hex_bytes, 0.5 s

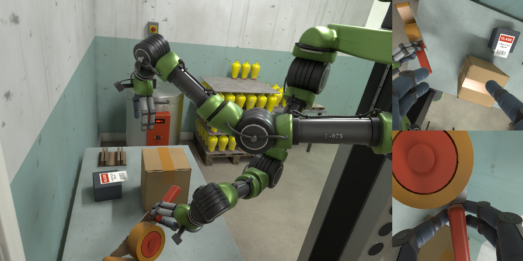R -55 599 650, -80 43 41, -52 -85 -11, 15, tips 0 -17 145, 12 15 146, -12 16 146. L -137 342 798, 1 100 -1, -48 1 88, 80, tips 0 49 146, 12 -48 147, -12 -48 147. Base. Camera 785, 5 41 91, 99 -11 0

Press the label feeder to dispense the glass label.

8B26CE908A645B2A06FF48008008008008008008008008008057FE8018008008005D9800800800800800800800800800800800800
